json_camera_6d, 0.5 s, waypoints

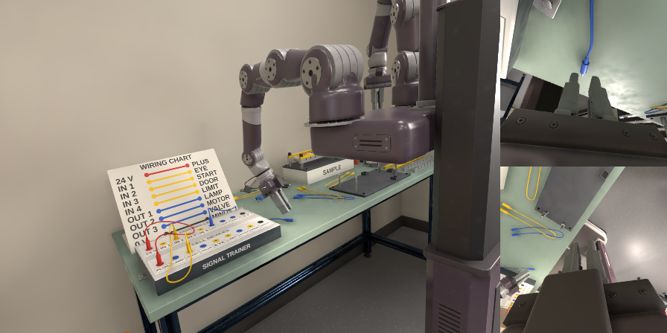R 528 -249 1104, 12 97 22, 98 -7 -19, 13. L 128 152 961, 53 85 -3, 45 -25 85, 18. Base. Camera 1240, -12 -97 -22
{"right": {"position": [0.528, -0.249, 1.104], "rotation": [0.166, -0.240, 0.956, 0.979, -0.074, -0.189], "gripper": 0.013}, "left": {"position": [0.128, 0.152, 0.961], "rotation": [-0.714, 0.470, 0.518, 0.453, -0.253, 0.855], "gripper": 0.018}, "base": [0.000, 0.000, 0.000]}

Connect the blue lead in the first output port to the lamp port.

{"right": {"position": [0.528, -0.249, 1.105], "rotation": [0.166, -0.240, 0.956, 0.979, -0.074, -0.189], "gripper": 0.013}, "left": {"position": [0.135, 0.183, 0.967], "rotation": [-0.720, 0.464, 0.517, 0.454, -0.249, 0.856], "gripper": 0.018}, "base": [0.000, 0.000, 0.000]}
